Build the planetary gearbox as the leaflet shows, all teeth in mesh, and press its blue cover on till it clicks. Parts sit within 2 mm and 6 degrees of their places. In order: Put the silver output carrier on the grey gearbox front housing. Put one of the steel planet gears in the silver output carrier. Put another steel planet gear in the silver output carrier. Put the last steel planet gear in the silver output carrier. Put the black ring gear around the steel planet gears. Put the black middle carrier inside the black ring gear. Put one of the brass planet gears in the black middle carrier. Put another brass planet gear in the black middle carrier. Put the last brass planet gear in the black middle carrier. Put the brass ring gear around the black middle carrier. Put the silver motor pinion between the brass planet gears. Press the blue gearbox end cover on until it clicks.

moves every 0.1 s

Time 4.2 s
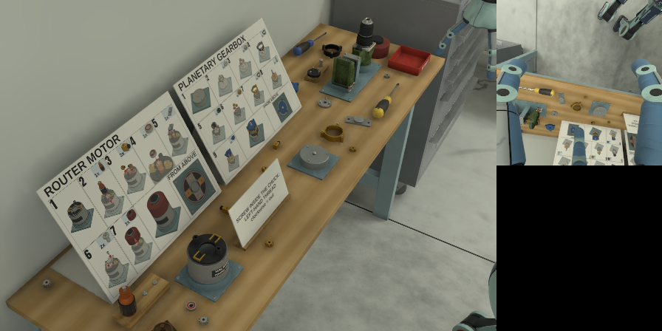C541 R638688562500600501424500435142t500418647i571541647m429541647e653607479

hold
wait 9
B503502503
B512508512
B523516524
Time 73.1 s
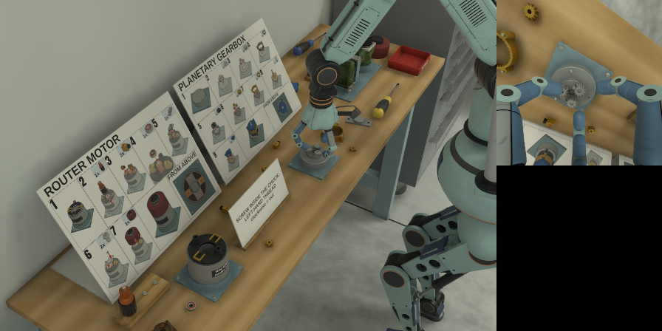C541 R548755560503600502445503417055t500465638i532518640m469518640e600625565

R500460513
R500463527500499500500t500496502
R500472541500498500500t500499500
R500485550t500500499
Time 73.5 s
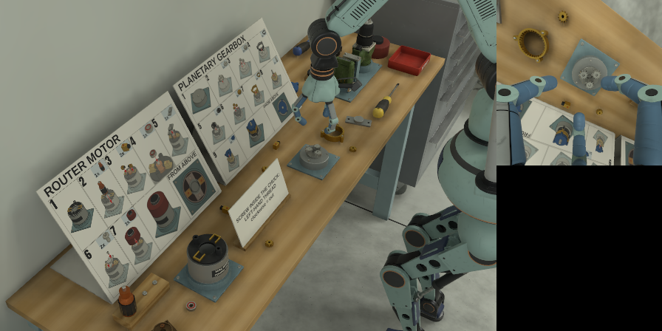C541 R549740571502600501447502415065t500459644i535520643m466520642e610618569

R500494554500499500500
R500499555500499500500
R500500555
R500501556501498500500
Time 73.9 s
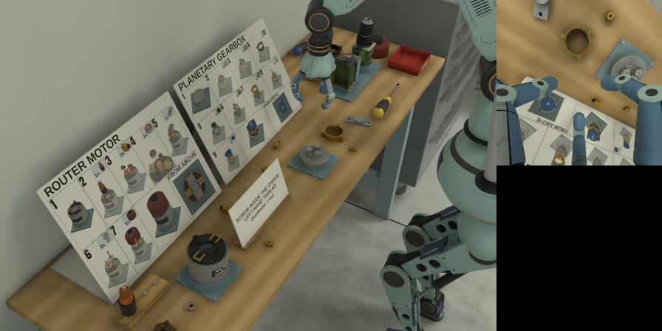C541 R549738595502600501448502415064t500460642i535520643m466520642e611619577

R500501555
R501501556500499500500
R500500554500499501500
R500500554501498501500
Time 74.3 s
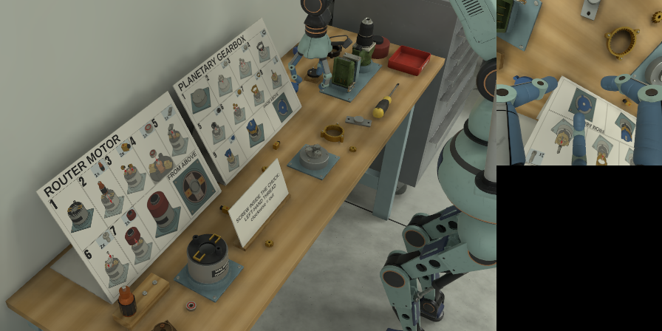C541 R549738616502600500450501413064t500460642i535520643m466520642e609623587

R500500555
R501500556500499500500
R501501555500499500500
R503501555501498500500
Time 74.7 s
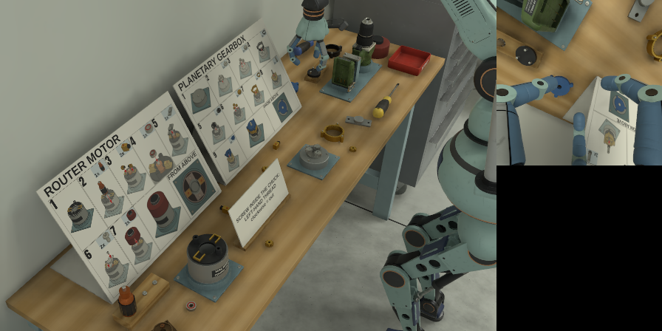C541 R549738640501600500452501412064t500460642i535520643m466520642e606630598

R505501554
R508500553500499501500
R511500553500499501500
R515500554501499500500
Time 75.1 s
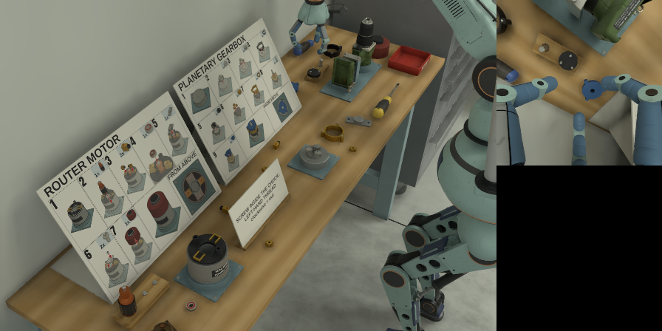C541 R553738667501600500454500411064t500460642i535520643m466520642e606639610

R517501552501499500500
R521501550500498500500
R524501549
R526501549501499501500
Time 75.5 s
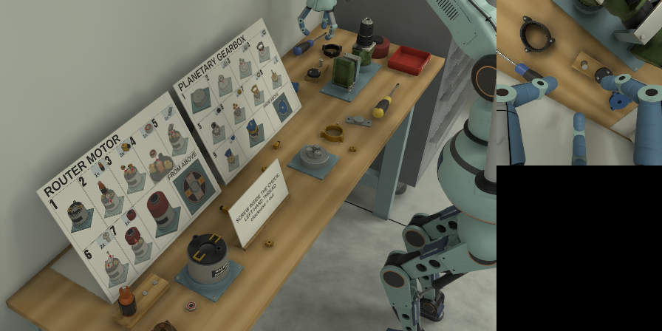C541 R562738689501600500456500410064t500460642i535520643m466520642e609649622

R527505547501498501500
R524515541
R520525535500499500500
R513534523
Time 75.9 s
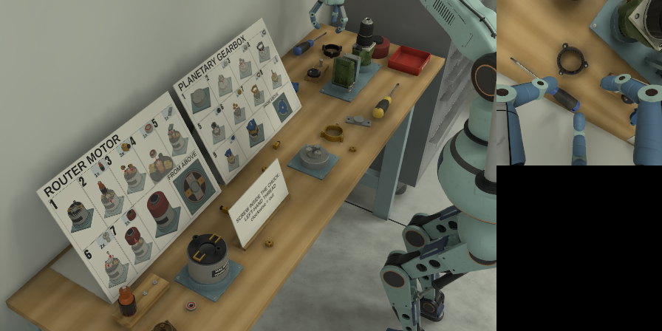C541 R572744707500600500458500409064t500460642i535520643m466520642e613663634

R508539513501499500500
R503532505
R501522501
R500511499
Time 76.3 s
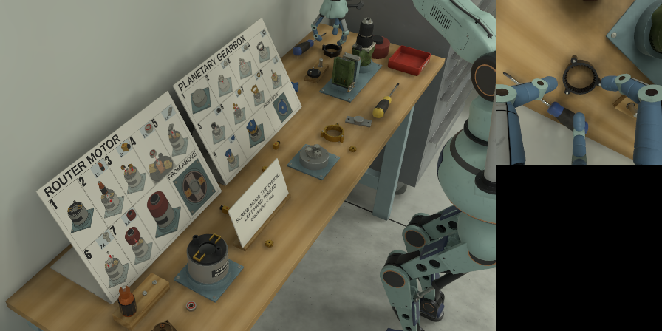C541 R574758711500600500459500409064t500460642i535520643m466520642e613671637

R500503500
hold
hold
R501506500500499500500
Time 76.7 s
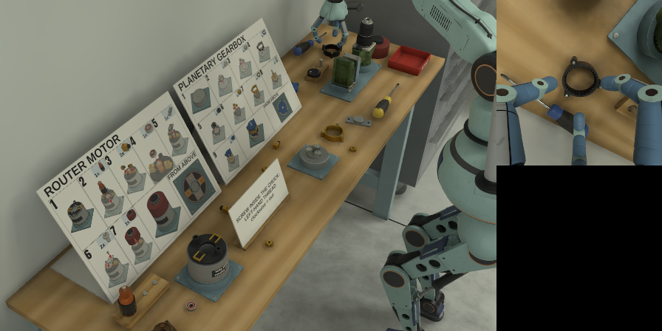C541 R574759711500600500459501409064t500460642i535520643m466520642e613671637

R503512499
R504517499
R504519499
R502517500
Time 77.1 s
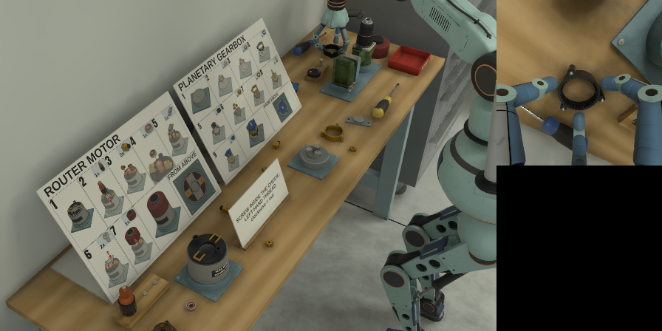C541 R576766710500600500460500408064t500460642i535520643m466520642e613674638

R500513500
R500507500
R500503500
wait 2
Rt500505496i496498494m504498494
Rt500506493
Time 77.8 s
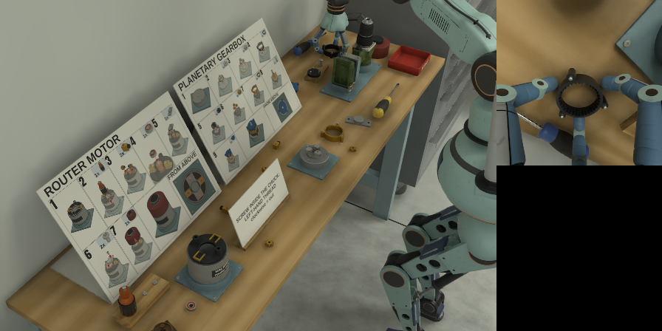C541 R576769711500600500460501408062t500461642i534520642m467519641e613676638

Ri496498494m504498494
Rt500502498i499500500m500499500
Rt500502503i494496500m505496500
Rt500506503i489493498m511493498
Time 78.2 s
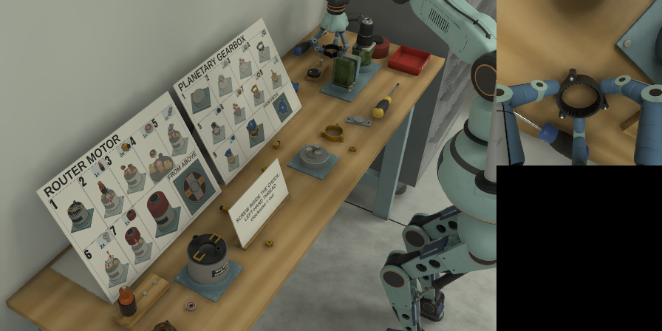C541 R576769711500600500460501408057t500464637i532519638m468518637e613676639

Rt500510500i485491495m515492495
Rt500510497
R500496500
R500489500
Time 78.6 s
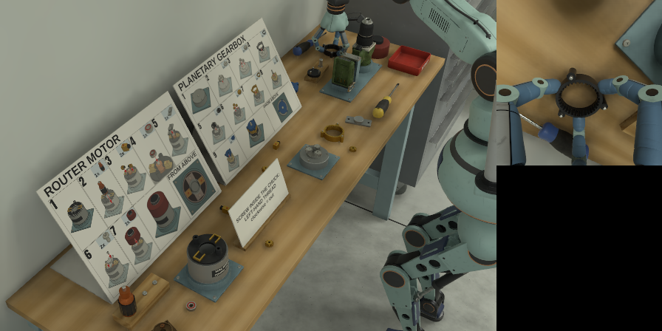C541 R576769711500600501460501408053t500465640i530517638m470517638e613675638

R500476500499501500500t500510497
R500463500499502500500
R498454498500503500500
R495451492500504500500
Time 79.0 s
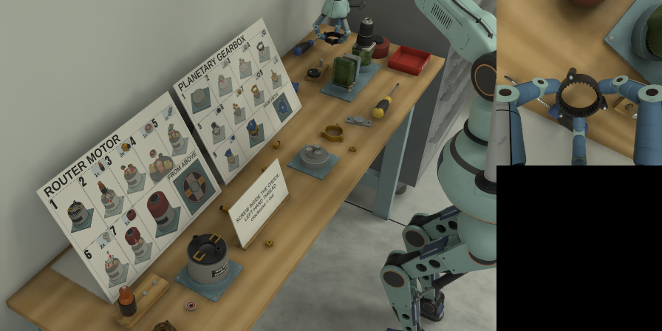C541 R576754710500600500457500410053t500465641i530517638m470517638e614668636

R488456482500504500500
R481465470500503500500
R476479462500503500500
R472489457500503500500
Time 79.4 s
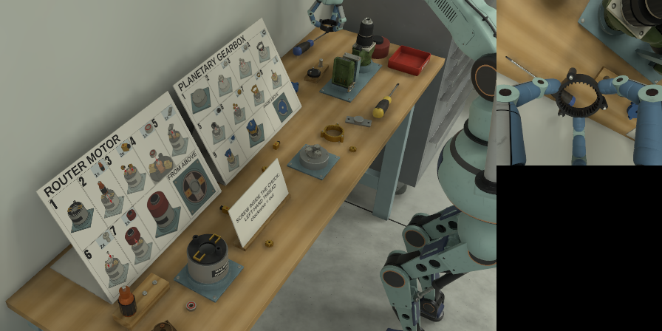C541 R568739698500600501452501412053t500465641i530517638m470517638e612653627

R473497456499503500500
R474499453499504500500
R477500452499504500500
R480499451500503500500
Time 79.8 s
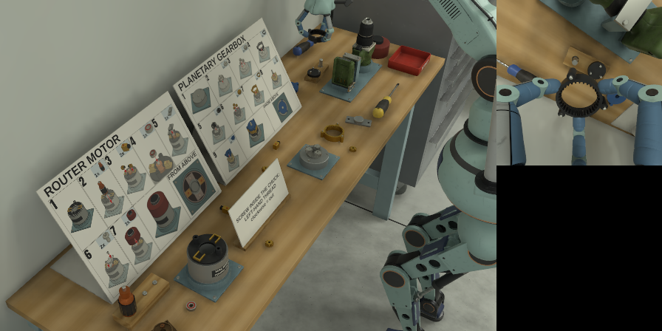C541 R557739678500600500448500415053t500465641i530517638m470517638e607643616

R483499450500503500500
R486499450499503500500t500511496i487492495
R489500449499503500500
R492500448500504500500
